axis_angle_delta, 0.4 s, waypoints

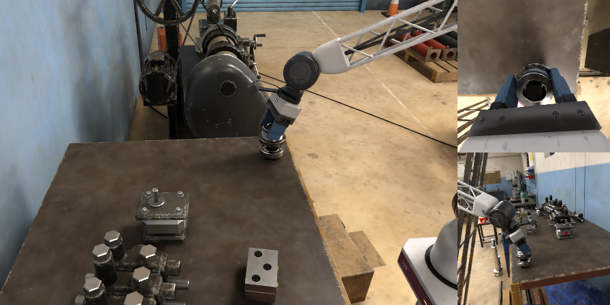R 662 -152 1160, 40 5 -91, 13 -99 0, 57. Camera 863 794 1737, -7 -82 -57, -100 8 1

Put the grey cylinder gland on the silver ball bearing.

position: 0.0 0.0 -2.2; gripper: 3.7
